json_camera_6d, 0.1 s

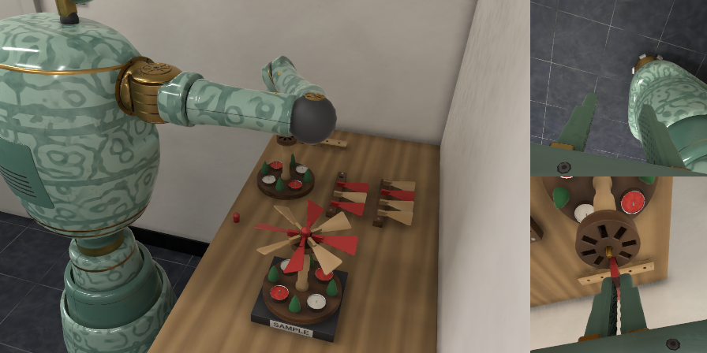R 69 -151 1308, 16 44 89, -95 -18 26, 6. L -696 -62 1507, 0 81 59, 97 15 -20, 44. Base. Camera 1631, 0 -81 -59
{"right": {"position": [0.069, -0.151, 1.308], "rotation": [-0.274, 0.882, -0.384, -0.948, -0.182, 0.259], "gripper": 0.006}, "left": {"position": [-0.696, -0.062, 1.507], "rotation": [0.253, -0.570, 0.782, 0.967, 0.149, -0.205], "gripper": 0.044}, "base": [0.000, 0.000, 0.000]}

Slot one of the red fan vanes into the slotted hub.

{"right": {"position": [0.069, -0.152, 1.305], "rotation": [-0.280, 0.913, -0.297, -0.945, -0.208, 0.252], "gripper": 0.000}, "left": {"position": [-0.696, -0.062, 1.506], "rotation": [0.253, -0.570, 0.782, 0.967, 0.149, -0.205], "gripper": 0.044}, "base": [0.000, 0.000, 0.000]}
